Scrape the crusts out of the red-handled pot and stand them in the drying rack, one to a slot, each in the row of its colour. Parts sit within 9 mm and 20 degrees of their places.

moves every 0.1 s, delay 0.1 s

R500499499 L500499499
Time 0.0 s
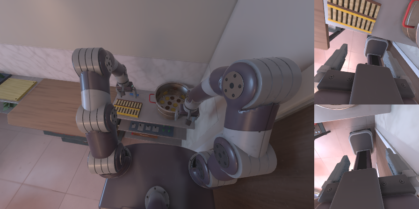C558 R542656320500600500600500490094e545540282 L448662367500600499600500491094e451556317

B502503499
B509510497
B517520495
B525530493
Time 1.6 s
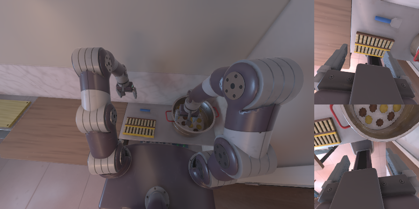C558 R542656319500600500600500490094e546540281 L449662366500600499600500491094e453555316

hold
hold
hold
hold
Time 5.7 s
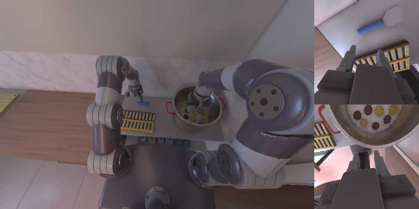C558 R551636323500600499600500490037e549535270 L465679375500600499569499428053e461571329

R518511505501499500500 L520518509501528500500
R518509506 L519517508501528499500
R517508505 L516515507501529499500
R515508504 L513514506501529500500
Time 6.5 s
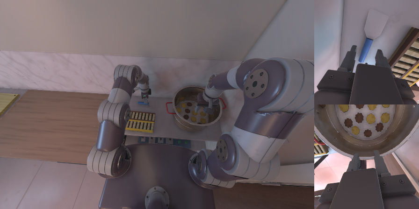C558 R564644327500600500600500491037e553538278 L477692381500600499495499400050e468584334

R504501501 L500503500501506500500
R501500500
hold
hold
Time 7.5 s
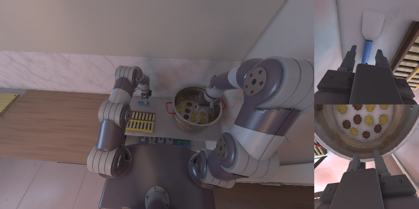C558 R565644328500600500600500491037e554538279 L477693381500600500487500401050e468585334

hold
L500500499500500500492
L501504497
L502509496
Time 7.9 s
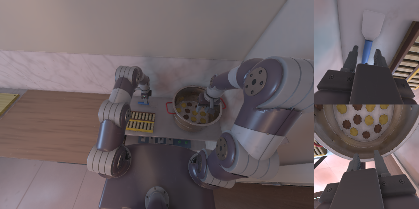C558 R565644328500600500600500491037e554538279 L477694380500600500487500401042e468585334

L503513495
L502515496
L501514497
L501511498
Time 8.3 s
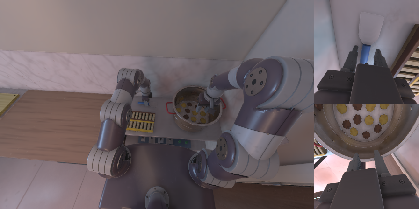C558 R565644328500600500600500491037e554538279 L478701379500600500487500401042e469589335

L500506499
hold
hold
hold
L500500499
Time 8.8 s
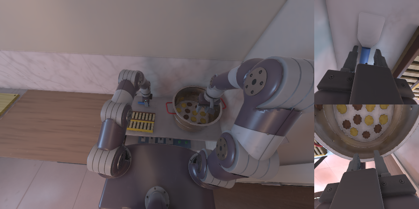C558 R565644328500600500600500491037e554538279 L478702379500600500487500401042e470591336

L500502499
L500504499
L500505499
L500505500
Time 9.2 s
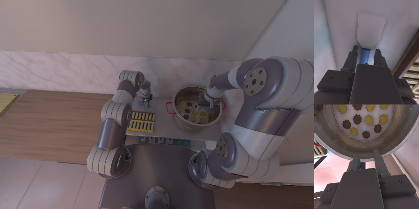C558 R565644328500600500600500491037e554538279 L478704379500600500487500401042e470592336

L500505500
L499505499
L500499499
hold
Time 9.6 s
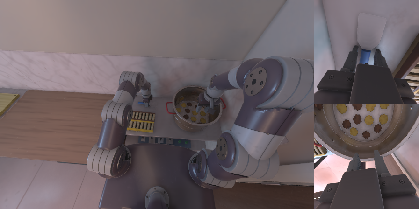C558 R565644328500600500600500491037e554538279 L479705379500600500487500401042e470593337

hold
L499499499
hold
hold
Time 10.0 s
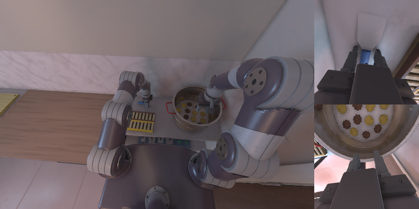C558 R565644328500600500600500491037e554538279 L478705379500600500487500401042e470593336

L499499500
L499499500500499499460
L499499500500499499460
L499499499500500500463
L500499499
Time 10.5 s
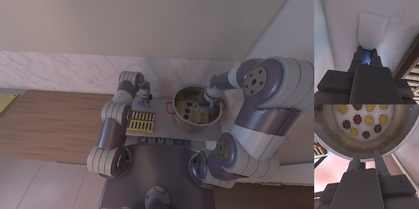C558 R565644328500600500600500491037e554538279 L478705379501600500488500401022e469593336

hold
hold
hold
R499498500502500501500 L501489499501498498500
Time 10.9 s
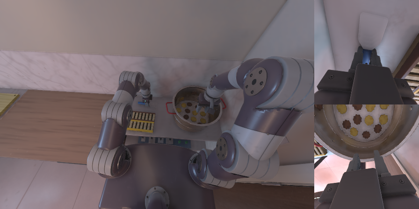C558 R565644328500600500600500491037e554538279 L478705379500600500488500401021e469593336

R499496501503499503500 L503477499501495495500
R499496500503499503500 L509468497501489488500
R499496501504499503500 L516463496501483482500
R498494502506499505500 L523457494499480480500
